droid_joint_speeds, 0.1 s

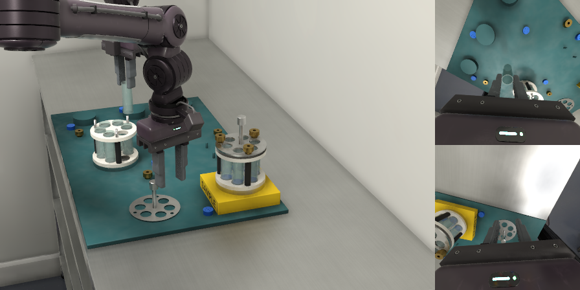R joints 123 60 -133 107 -72 11 22, 450 -333 132, -1 0 -100, -94 -34 1, 35. L joints 117 29 -122 106 -66 18 14, 466 127 151, 0 0 -100, 49 -87 0, 24. Torso joints 823. Base. Camera 173 -1420 748, 29 85 -44, 95 -32 0

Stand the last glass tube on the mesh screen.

[0.02, -0.01, 0.01, 0.00, -0.03, 0.02, 0.01, 0.68, 0.21, -0.47, 0.29, -0.07, -0.20, 0.33, 0.40, 0.86, -0.011, 0.000, 0.000, 0.00]
